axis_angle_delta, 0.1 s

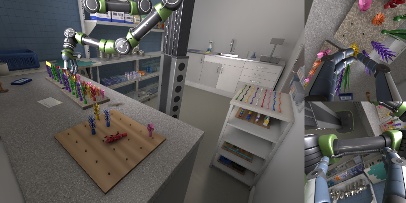R 258 -224 1550, 0 0 -100, 100 0 0, 126, tips 0 -75 146, 12 74 147, -12 74 147. L 643 -44 1036, 0 0 -100, 54 84 0, 6, tips 0 12 145, 12 -12 147, -12 -10 147. Base. Camera 558 1020 1324, -40 -80 -45, -91 41 6

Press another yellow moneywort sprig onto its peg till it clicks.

right position: 0.0 0.0 0.0; rotation: -0.57 -0.81 -0.16 0.1
left position: 0.0 -0.1 -0.2; gripper: 0.0; thumb: 0.0 -0.5 0.0; index: 0.0 0.6 0.0; middle: 0.0 0.4 0.0
base: 0.0 0.0 0.0
